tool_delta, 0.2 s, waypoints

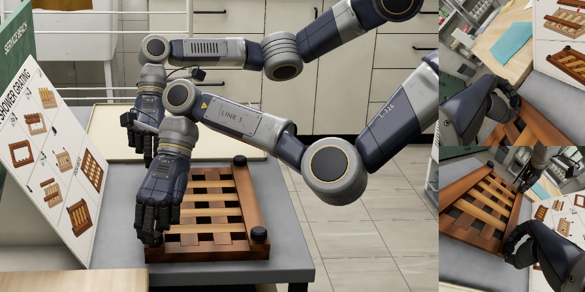R -128 615 1304, 0 100 0, -5 0 -100, 24, tips 15 28 124, 23 67 125, 6 66 125, -10 40 65, -22 39 59. L -102 613 1001, 0 100 0, 32 0 95, 24, tips 15 -27 124, 24 -66 125, 6 -67 125, -10 -40 65, -22 -39 59. Base. Camera 1545, 1 41 91, 100 -2 0

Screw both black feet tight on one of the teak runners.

R501500500500500535484t501511497i500495499m500495499r500500497l501500498 L500500500500500534485t501494499i499505499m500503499r500500498l501500498 B500500500
